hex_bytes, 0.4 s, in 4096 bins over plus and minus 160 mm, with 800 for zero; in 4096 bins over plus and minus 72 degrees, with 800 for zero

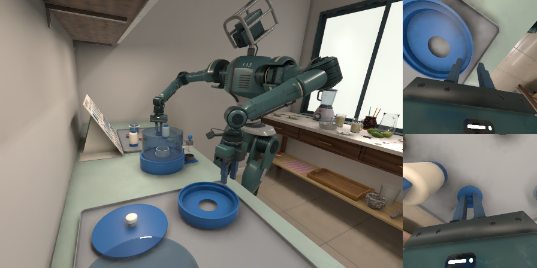R -270 382 1285, 0 100 0, -100 0 -3, 15. L 110 322 589, 0 100 0, 74 0 67, 36. Base. Camera 407, 2 28 96, 100 -6 0

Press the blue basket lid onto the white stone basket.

800800800800800800FF0800800800800800800ABE800800800
